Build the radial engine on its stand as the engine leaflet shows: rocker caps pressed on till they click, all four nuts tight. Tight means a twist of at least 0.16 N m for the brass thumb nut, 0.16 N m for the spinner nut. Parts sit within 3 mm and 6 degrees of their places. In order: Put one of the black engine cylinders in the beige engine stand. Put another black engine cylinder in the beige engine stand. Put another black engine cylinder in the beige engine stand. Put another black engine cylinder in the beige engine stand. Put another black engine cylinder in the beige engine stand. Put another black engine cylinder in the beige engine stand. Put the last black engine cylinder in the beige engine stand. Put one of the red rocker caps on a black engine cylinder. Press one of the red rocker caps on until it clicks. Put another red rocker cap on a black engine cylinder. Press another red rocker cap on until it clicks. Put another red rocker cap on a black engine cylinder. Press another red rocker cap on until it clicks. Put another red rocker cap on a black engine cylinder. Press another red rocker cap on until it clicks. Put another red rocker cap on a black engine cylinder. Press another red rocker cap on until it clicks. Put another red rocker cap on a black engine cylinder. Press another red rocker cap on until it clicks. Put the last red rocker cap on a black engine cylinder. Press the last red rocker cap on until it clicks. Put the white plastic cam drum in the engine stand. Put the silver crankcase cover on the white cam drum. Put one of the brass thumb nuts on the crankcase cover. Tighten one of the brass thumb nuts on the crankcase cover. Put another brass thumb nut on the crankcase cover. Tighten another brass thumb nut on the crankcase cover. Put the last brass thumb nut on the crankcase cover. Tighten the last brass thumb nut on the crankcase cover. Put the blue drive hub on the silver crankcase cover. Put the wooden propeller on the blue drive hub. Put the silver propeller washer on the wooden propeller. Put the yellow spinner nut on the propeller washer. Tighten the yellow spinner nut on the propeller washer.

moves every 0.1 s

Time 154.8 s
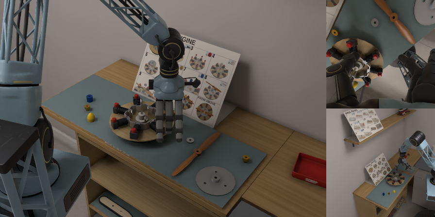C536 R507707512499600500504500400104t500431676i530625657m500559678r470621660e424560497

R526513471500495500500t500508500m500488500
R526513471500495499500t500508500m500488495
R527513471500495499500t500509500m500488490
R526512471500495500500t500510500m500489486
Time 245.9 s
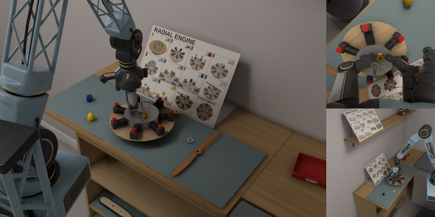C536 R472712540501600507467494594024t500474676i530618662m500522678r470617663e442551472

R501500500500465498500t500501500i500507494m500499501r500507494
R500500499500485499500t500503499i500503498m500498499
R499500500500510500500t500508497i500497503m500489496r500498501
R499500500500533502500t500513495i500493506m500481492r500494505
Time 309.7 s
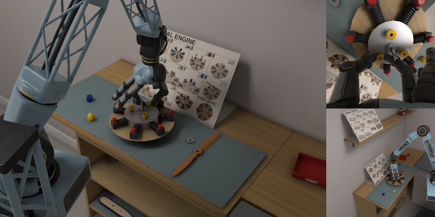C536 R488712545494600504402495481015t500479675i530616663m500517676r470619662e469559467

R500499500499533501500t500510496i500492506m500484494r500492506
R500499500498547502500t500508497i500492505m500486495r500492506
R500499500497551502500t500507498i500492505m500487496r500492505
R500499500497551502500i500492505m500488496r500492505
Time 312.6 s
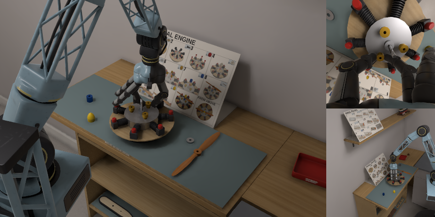C536 R488712546494600504401494513018t500477675i530618663m500519677r470618663e466559468

R500499500497551502500t500506499i500502499m500491497r500502498
R500500499497550502500t500511496i500497502m500484494r500496503
R500500500497549502500i500493506r500492506
R500499499497549502500t500509497i500492506m500487495r500492506
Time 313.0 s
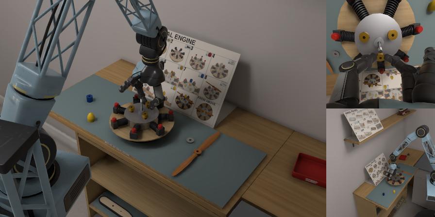C536 R488712546494600504436493577016t500479675i530615665m500518677r470615665e459557473

R500499499497549502500t500507498i500492506m500488496r500492506
R500499500497548502500t500506498i500493504m500490497r500493505
R499499499498534501500t500503499i500499500m500495498r500499500
R499500499499513500500t500500499i500505496m500499500r500505497
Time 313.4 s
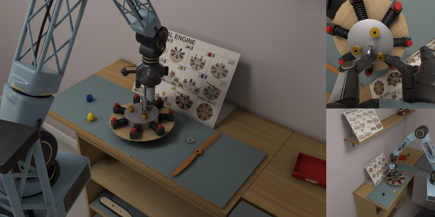C536 R488712546494600504488495599017t500478675i530608669m500519677r470609669e454556476

R500500499500487499500t500499500m500501500
R500500500502465499500
R500500500503453498500t500499500i500502499m500500499
R500500500503450498500t500498500m500501500
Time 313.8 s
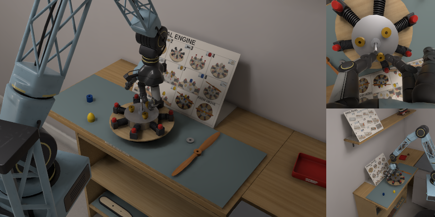C536 R488712545494600504441493581021t500477675i530614665m500521677r470614666e457557474

R500500500502450498500m500500499
R500500500503450498500
R500500500503450498500t500500501i500510491m500500501r500510491
R500499500503450498500t500499501m500501501
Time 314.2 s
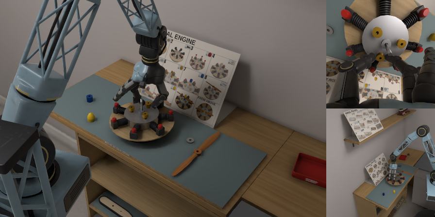C536 R488712545495600504402494519023t500475676i530619662m500521678r470619662e463558470

R500500501503451498500t500505499i500506495m500492498r500506495
R501500500502467499500t500514495i500496504m500479492r500495504
Rt500519493i500493506m500473488
R500500500499515501500t500512495i500492506m500481492r500492506
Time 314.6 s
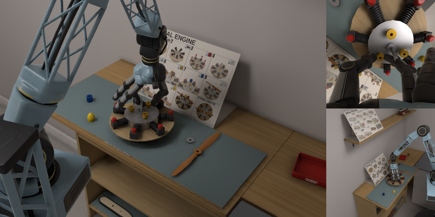C536 R488712546494600504402495482015t500479675i530617663m500517677r470617663e468559467

R500499500498537501500t500507498i500492506m500489496r500492506
R500499500497548502500t500505498i500492505m500490496r500492505
R500499500497551502500i500492505m500491497r500492505
R500500500497551502500t500505498i500492505r500492505
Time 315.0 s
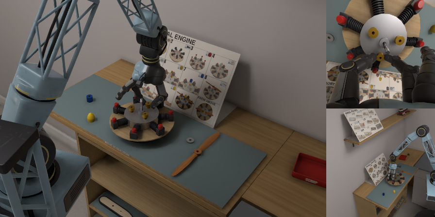C536 R488712546494600504414493550017t500478675i530608669m500518677r470608669e462558471

R500500499497550502500i500492505r500492505
R500499499497549502500i500492505r500492505
R500499499497549502500i500493504r500493504
R499499499497547501500
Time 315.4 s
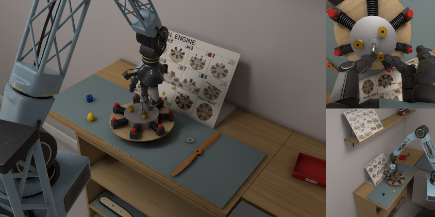C536 R488712546494600504469494595017t500478675i530599675m500518677r470599675e456557475

R499500500498532501500t500506498m500489496
R499500499499513500500
R500499499500502500500
hold
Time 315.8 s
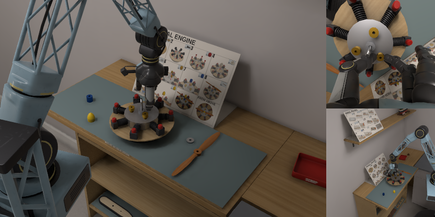C536 R488712546494600504489495599017t500478675i530598675m500518677r470597676e453556477

Rt500505499i500499500m500491497r500499500
Rt500502500m500496499
R499500499500498500500t500499500i500501500m500501500r500501500
R500500499501482499500i500501500r500501500
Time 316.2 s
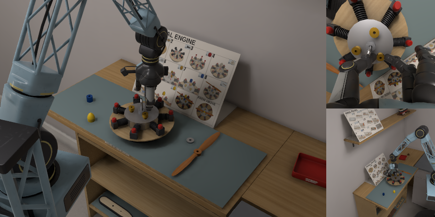C536 R488712546494600504485495599019t500477675i530598675m500520678r470598676e453556477

R500500500502463499500
R500500500502453498500t500499500m500500499
R500500500503451498500t500498500m500501500
R499500500503451498500
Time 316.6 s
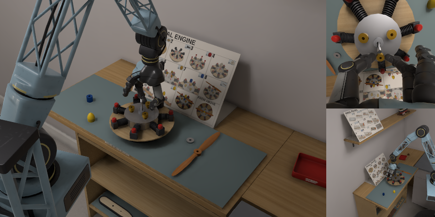C536 R488712546494600504426493567022t500476675i530598675m500521677r470598676e458557473

R500500500503450498500
R500500500503450498500t500501501i500527481m500500501r500527481
R500500500503450498500t500501500i500526482m500498500
R500500500502452498500t500500501i500521484m500500501
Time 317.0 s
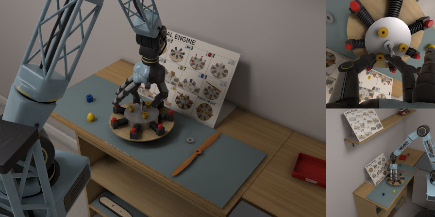C536 R488712545495600504400495499022t500476676i530620661m500521678r470620661e465558468

R500500500502468499500t500501500m500499500
R500500501501491500500t500508497i500499501m500489496r500499501
R500499500499518501500t500514495i500494505m500480492r500493506
R500500500498538502500t500501500i500501499m500502500r500501499
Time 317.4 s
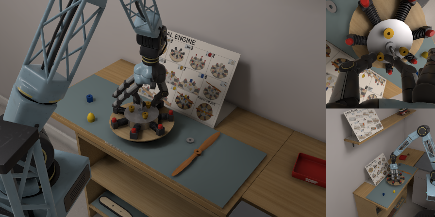C536 R488712546494600504400494498016t500478675i530620661m500518677r470620661e467559467

R500499500497548502500m500502501
R500499500497551502500t500500501m500502501
R500500500497551502500
R500500500497550502500t500503499i500498502m500494498r500498502
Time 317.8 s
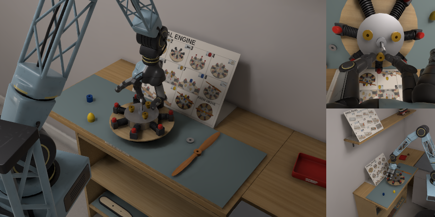C536 R488712546494600504426493567021t500477676i530624657m500521678r470624657e461557472

R499500500497549502500t500505498i500494505m500491497r500494505
R499500500497548502500t500504499i500493506m500494498r500493506
R500499500497546502500t500503499m500496499
R500499500498530501500t500501500i500501499m500499500r500501499
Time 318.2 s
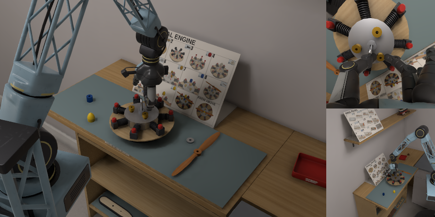C536 R488712546494600504485495599018t500478676i530618662m500519678r470618662e454556476

R500500500499508500500t500499500i500505496m500501500r500505496
R500500499501482499500
R500500499502462498500t500499500m500501500
R500500500503452498500t500498500m500501500
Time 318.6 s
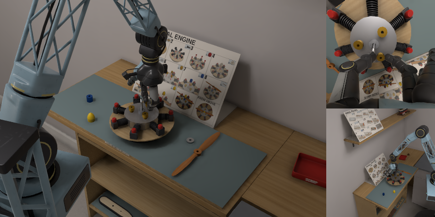C536 R488712545494600504454494588021t500476676i530623659m500521678r470623658e455556475

R500500500503451498500t500497500m500503500
R500500500503451498500t500497500
R500500500503450498500
R500500500503449498500t500503500i500502498m500497500r500502498
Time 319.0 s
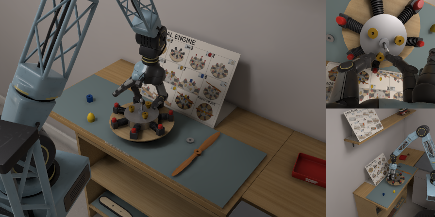C536 R488712546495600504406493534027t500474676i530623658m500523678r470623658e462557471

R500500500503449498500t500505499i500501499m500494498r500501499
R500500500502453498500t500502500i500501499m500499500r500501499
R500500500501471499500t500502499m500497499
R500500501501494500500t500506498i500495504m500491497r500495504
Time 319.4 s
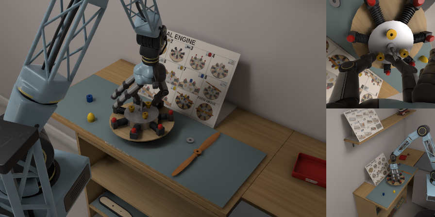C536 R488712546494600504402495480020t500477676i530624657m500520677r470624657e468559467

R500500500499520501500t500510497i500493506m500485495r500493506
R500499500498540502500i500492506r500492506
R500499500497549502500i500492506r500492506
R500499500497551502500t500507498i500492506m500490497r500492506
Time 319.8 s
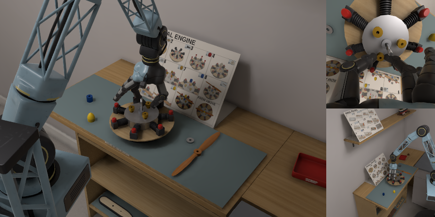C536 R488712546494600504407493536016t500479675i530614665m500518677r470615665e464558470

R500499500497551502500t500505498i500492505m500491497r500492505
R500499500497550502500t500504499i500492505m500493498r500492505
R500499500497549502500t500503499i500492505m500495498r500492505
R500500500497548502500t500502500i500494504m500496499r500493504
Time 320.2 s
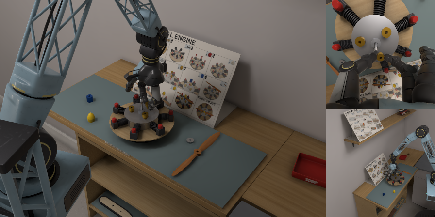C536 R488712546494600504456494590017t500478676i530605671m500519678r470605671e457557474

R499500499497545501500t500501499i500499501m500497499r500498501
R499499499498528501500i500504498m500498499r500504498
R500500500500510500500i500507496r500508496
R501500500500501500500i500507495m500497499r500508495
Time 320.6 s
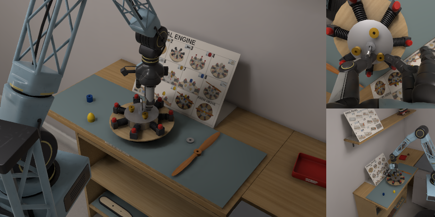C536 R488712546494600504489495599018t500478675i530608669m500519678r470609669e453556477

Rt500504499i500503498m500493498r500502498
Rt500506498i500496502m500490496r500497502
Rt500505499i500494504m500492498r500495503
Rt500501499i500499501m500498499r500499501
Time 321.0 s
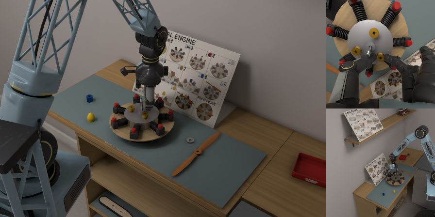C536 R488712546494600504489495599017t500478675i530606670m500519678r470607670e453556477

R500500499500496500500t500499500i500503498m500501500r500503498
R500500499501479499500t500499500m500502500
R500500500503461498500t500499500
R500500500503452498500t500498500m500501500
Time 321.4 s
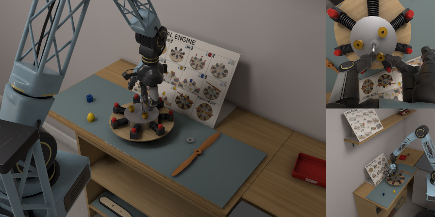C536 R488712546495600504452493588021t500476675i530610668m500521678r470610668e456556475

R500500500503451498500t500497500m500502500
R500500500503451498500t500498500
R500500500503450498500t500499500i500504498m500502500r500503498
R500500500502449498500t500502500i500515489m500498500r500514489
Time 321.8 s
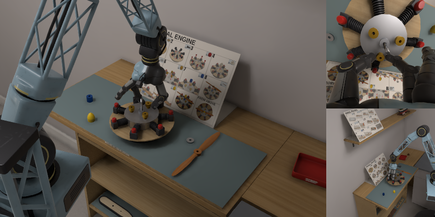C536 R488712545495600504405493532025t500474675i530613666m500523678r470612667e462557470

R500500500502449498500t500501500i500513490
R500500500503454499500t500507498i500505496m500487496r500506496
R500500500502473499500t500502500i500503497m500499500r500504497
R500500500501497500500t500502500i500501499m500496499r500501499
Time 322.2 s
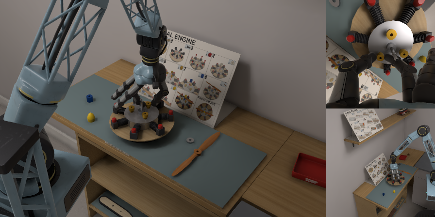C536 R488712545494600504402495480018t500477675i530622659m500519677r470623658e468559467

R500499501499523501500t500507498i500497502m500488496r500498502
R500499500498541502500t500512496i500492506m500480492r500493506
R500500500497549502500t500510496m500483493r500493506
R500500500497551502500t500509497i500492506m500486495r500492506
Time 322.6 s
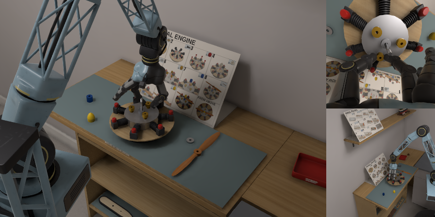C536 R488712546494600504408493538016t500478675i530616664m500518677r470618663e464558470

R500499500497550502500t500507498i500492505m500488496r500492506
R500499500497549502500t500506498i500492505m500490496r500492506
R500500500497549502500t500505499i500492505m500490497r500492505
R500500499497549502500t500504499i500492505m500492497
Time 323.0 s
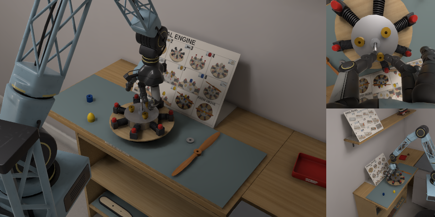C536 R488712546494600504458493590017t500478675i530606670m500518677r470607670e457557474

R500499499497544502500t500503499i500496502m500494498r500499500
R500500499498526501500t500501499i500502499m500498499r500504498
R500500499500503500500t500500499i500505497m500500499r500503499
R500500499501477499500t500499500m500501500r500502499
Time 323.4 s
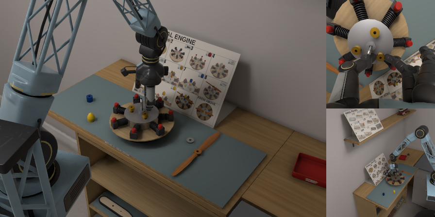C536 R488712546494600504482495598019t500477675i530607670m500520677r470610669e454556476

R500500500502459498500t500499500
R500500500503452498500t500498500r500501499
R500500500503451498500t500497500m500501500
R500500500503450498500
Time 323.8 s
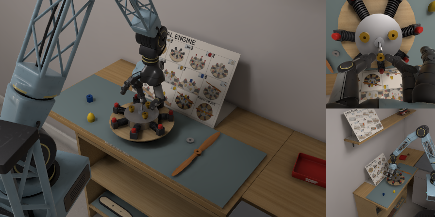C536 R488712545494600504423493563023t500475675i530608669m500521678r470610668e459557473

R500500500503450498500t500499500
R500499500503450498500t500502501i500517488m500499500r500514489
R500500500503449498500t500503501
R500500500502455498500t500499500
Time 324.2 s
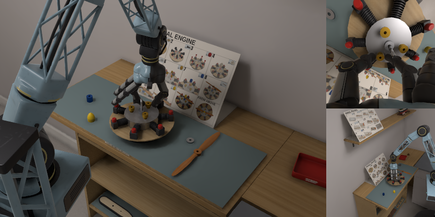C536 R488712545494600504400495493021t500476676i530623659m500521678r470622659e466558468

R500500500501475499500t500505498i500501499m500490497r500502498
R500500500500499500500t500511496i500495504m500481493r500496503
R500500500499525501500t500514495i500492507m500478491r500492507
R500500500498543502500t500511497i500492506m500482493r500492506
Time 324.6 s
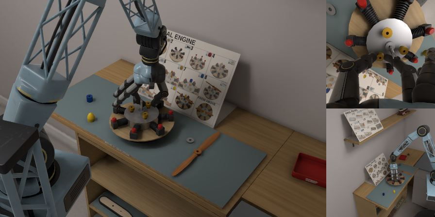C536 R488712545494600504400494503016t500479675i530619662m500517677r470618662e467559468

R500499500497550502500t500509497i500492506m500484494r500492506
R500499500497551502500t500506498i500492506m500488496r500492506
R500500500497550502500t500505498i500492505m500490496r500492505
R500500500497549502500t500504499i500492505m500491497r500492505
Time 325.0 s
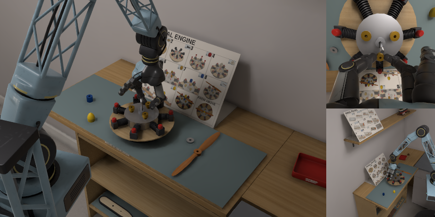C536 R488712546494600504429493570016t500478675i530608670m500518677r470608670e460557472

R500500500497549502500t500503499m500492497r500494504
R500499499497549502500i500494503r500493504
R500499499498543501500m500493498r500495502
R500500499499525501500t500503499i500495502r500499500
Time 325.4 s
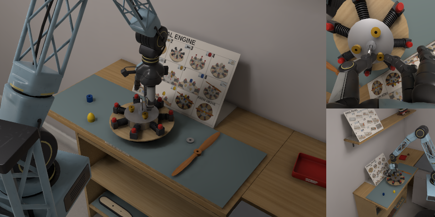C536 R488712546494600504487495599017t500478675i530601673m500518678r470600674e454556476

Ri500496502r500498500
Rr500497501
Rm500493498r500497501
Rt500502500m500496499r500500501
R500500499500499500500t500501500i500501500m500499500r500502499
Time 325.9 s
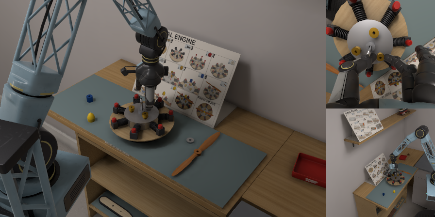C536 R488712546494600505489495599018t500478675i530598675m500519678r470599674e453556477

R500500500500493499500t500499500m500501500
R500500500501475499500
R500500500502458498500t500498500
R500500500503451498500m500501500
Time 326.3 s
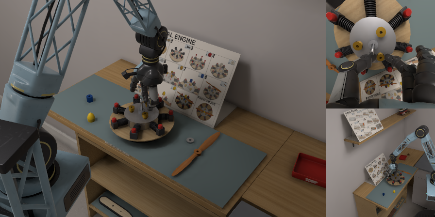C536 R488712546494600504457494590021t500476675i530599675m500520678r470600674e456556475

R500500500503451498500t500497500m500502500
R500500500503451498500m500501499
R500500500503452498500t500499500i500507496m500503500r500507496
R500500500503451498500t500503501i500525482m500498500r500525483
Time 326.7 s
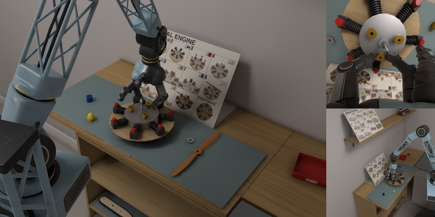C536 R488712546494600504408493538025t500474675i530600674m500522678r470601673e462557470

R500500500503450498500t500502500i500524483m500496499r500523485
R500500500502456498500t500499500m500499500r500516488
R500500500501475499500t500502500m500499500
R500499500500499500500t500506498i500499500m500492497r500499500
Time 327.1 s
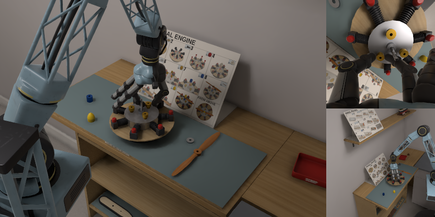C536 R488712545494600504402495480022t500475676i530624658m500520678r470623659e468559467

R500500500499525501500t500513496i500494505m500481493r500497503
R500500500498543502500t500511496i500492506m500484494r500493506
R500499500497550502500t500508497i500492506m500486495r500492506
R500499500497551502500t500507498i500492506m500489496r500492506
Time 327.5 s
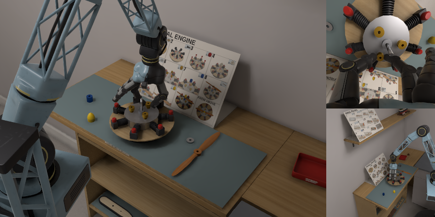C536 R488712546494600504405493531016t500478675i530616663m500518677r470616665e463558470

R500500500497550502500t500506499i500492505m500491497r500494505
R500499500497549502500t500505499i500492505r500494504
R500499500497549502500t500504499i500492505m500492498r500496503
R500500500497549502500t500503499i500492505m500494498r500498501
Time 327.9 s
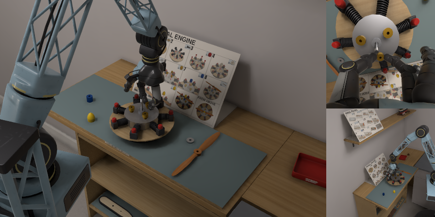C536 R488712546494600504451494587017t500478675i530607670m500518678r470606671e457557474

R500500499498542502500t500502500i500496502m500496499
R500500499499524501500t500501500i500503498m500499500
R500500499500501500500t500499500i500506497m500500499
R500500500501475499500i500505497m500500499
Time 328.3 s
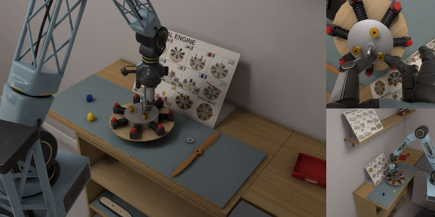C536 R488712546494600505486495599019t500478676i530606670m500520678r470603673e454556476

R500500500502458498500t500499500m500500499
R500500500503451498500t500499500m500501500
R500500500503450498500t500497500m500502500
R500500500503451498500m500502500
